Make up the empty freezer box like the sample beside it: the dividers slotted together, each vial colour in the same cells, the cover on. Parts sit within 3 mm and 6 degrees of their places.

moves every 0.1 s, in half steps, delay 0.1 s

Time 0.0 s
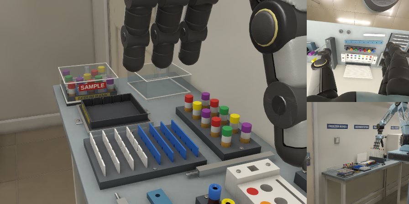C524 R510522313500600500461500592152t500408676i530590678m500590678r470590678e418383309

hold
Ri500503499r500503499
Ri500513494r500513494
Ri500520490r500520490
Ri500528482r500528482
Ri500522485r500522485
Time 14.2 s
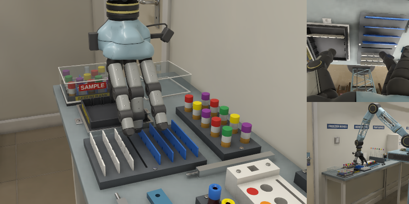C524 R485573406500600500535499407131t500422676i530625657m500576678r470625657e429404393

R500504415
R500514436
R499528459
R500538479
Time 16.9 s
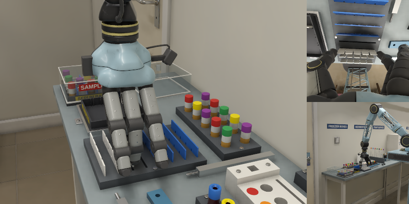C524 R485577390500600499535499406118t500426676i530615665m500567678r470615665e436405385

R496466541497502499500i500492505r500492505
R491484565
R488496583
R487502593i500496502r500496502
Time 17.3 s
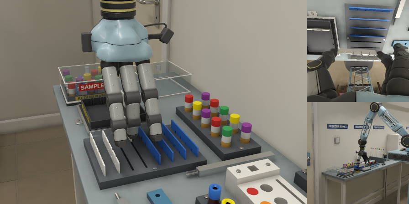C524 R484571401501600498534498406118t500427676i530606671m500567678r470606671e428401390

R487504598i500496502r500496502
R487504598
R487502593i500496502r500496502
R488502583
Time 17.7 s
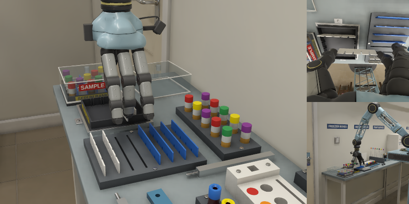C524 R481571422501600498534498406117t500427676i530602673m500567678r470602673e421405403

R489500573e485514527
R493500552e493508516
R495500528e496506509
R498500513e498502504
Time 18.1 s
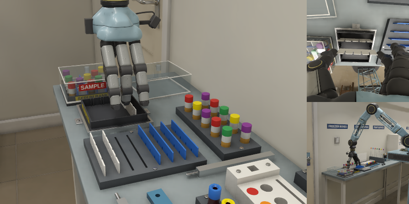C524 R479572437501600498534498406117t500427676i530600674m500568678r470600674e417408411

hold
hold
hold
hold
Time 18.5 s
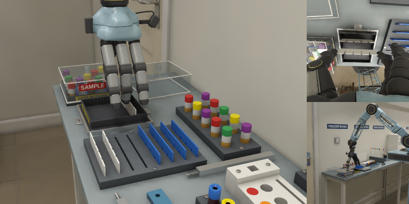C524 R479572437501600498535498406117t500427676i530600674m500568678r470600674e417408411

hold
R500500500
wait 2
R500504500504500502500
R498510501507500505500
R502512499507500505500
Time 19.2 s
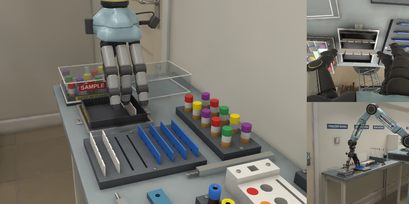C524 R478573437499600501535501406117t500427676i530600674m500568678r470600674e420409409

R502512499506500503500
R499512498
R499512498503500501500
R502510499503500501500
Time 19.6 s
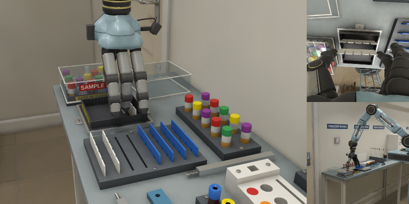C524 R478575437497600504535504406117t500427676i530600674m500568678r470600674e423409407

R502508496
R501506495
R500504496
R501502497495500499500
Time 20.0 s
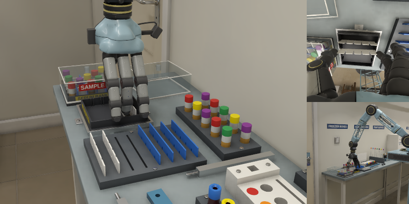C524 R479577436497600505535505406115t500428676i530600674m500566678r470600674e425410406

R500504500492500498500
R499506503492500498500
R499506503494500497500
R499506503
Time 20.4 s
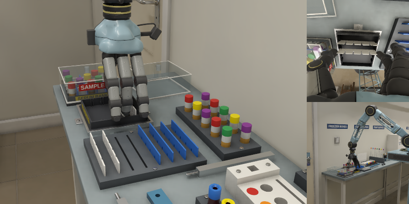C524 R479578437499600499535500406115t500427676i530600674m500566678r470600674e422412411

R498510504
R500512500
R500510500
R500508500
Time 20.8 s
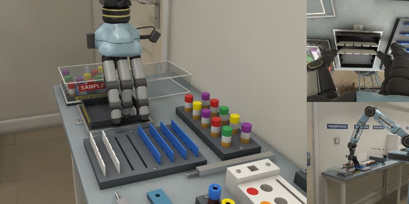C524 R479580437499600499534499406116t500427676i530600674m500567678r470600674e422414413

R500506500
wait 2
Rt500504501m500493501
Rt500501500m500497500
R500498500t500499500m500501500
hold
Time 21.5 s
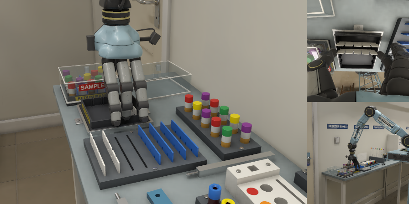C524 R479581437499600499534499406118t500426676i530600674m500568678r470600674e422414413

Rt500499500m500501500
Rt500499500
Rt500499500m500501500
hold
R499498498
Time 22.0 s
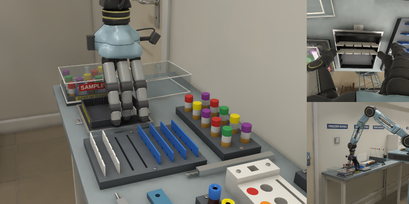C524 R479581437499600499535499406122t500425676i530600674m500570678r470600674e422414413

R499490498t500497500i500512493m500504500r500512493
R501478497t500496500i500516490m500506500r500516490
R500468488i500518488r500518488
R499464475i500514490r500514490
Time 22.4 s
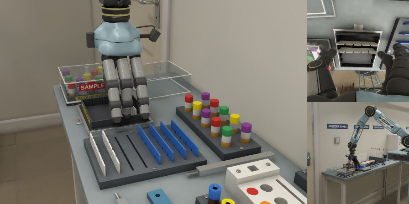C524 R479579437499600499535499406127t500422676i530609669m500573678r470609669e421413412

R502474451i500510492r500510492
R503490429t500501500
R503498413t500502500i500502498r500502498
R501500405i500504496r500504496
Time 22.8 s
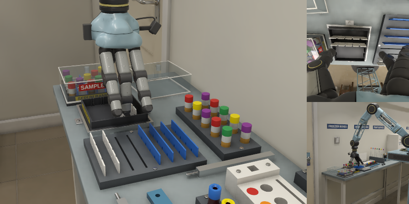C524 R479573427500600499535499406132t500420676i530622660m500576678r470622660e421407405

R500498403499500498500
R502500402
R503500404
R500502408500500500500
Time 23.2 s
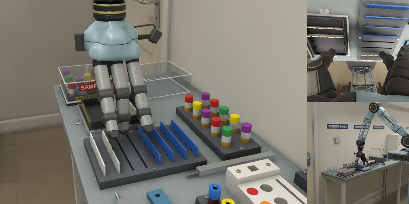C524 R479573403500600499535499406130t500422676i530622660m500576678r470622660e428401391

R501510426
R500522447
R501534469
R500538488
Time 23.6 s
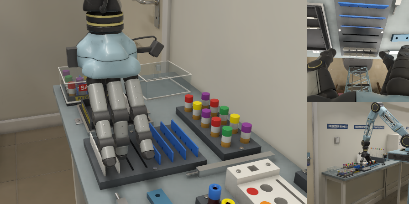C524 R479577388500600499535499406130t500422676i530622660m500576678r470622660e434402384

R499530498
R500520500
R500510500
hold
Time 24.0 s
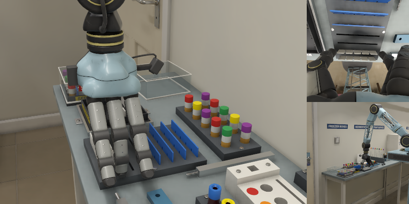C524 R480582388500600499535499406130t500422676i530622660m500576678r470622660e437406384

hold
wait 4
Rt500503500i500503497m500497500r500503497
Rt500506500m500495500
Rt500504500
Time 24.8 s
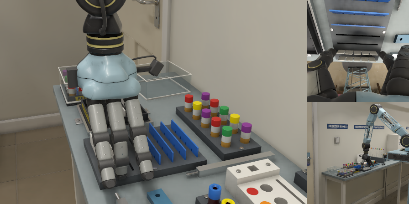C524 R480583388500600499535499406130t500422676i530621660m500575678r470621660e438406384

Rt500503500m500495500
Rt500502500m500495500
hold
Rt500499500
Rt500503501i500501499m500493501r500501499
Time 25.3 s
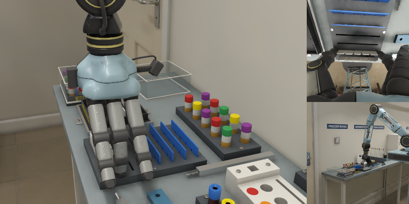C524 R480583388500600499535499406120t500426676i530621661m500569678r470621661e438406384

Rt500504501i500497503r500497503
Rt500507501i500495504m500491501r500495504
Ri500494504r500494504
Ri500495504r500495504
Ri500494504r500494504
Ri500493504r500493504
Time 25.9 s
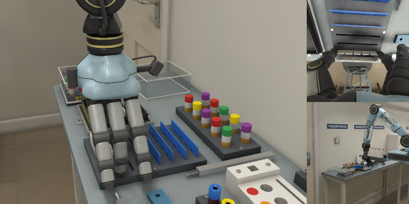C524 R480583388500600499535499406117t500427676i530613667m500568678r470613667e438406384

R502494499i500497502r500497502
R502484499i500496503r500496503
R500472500i500495503r500495503
R498458501t500506500i500497502m500492500r500497502
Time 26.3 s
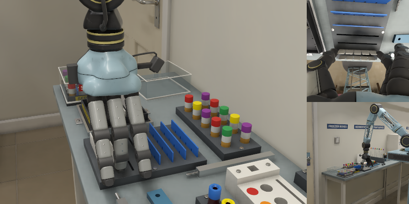C524 R480580388501600499535499406115t500428676i530607671m500566678r470607671e435403384

R498454513i500500499r500500499
R495460531i500499500r500500499
R493474552
R490490575i500496502m500491501r500495502
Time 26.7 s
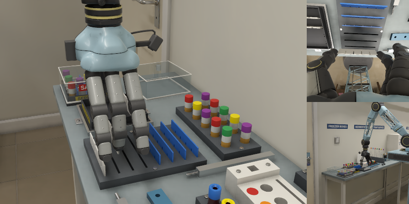C524 R479571394501600499535499406117t500428676i530604672m500568678r470604671e427398387

R487500590
R488502595
R486502596
R487502598
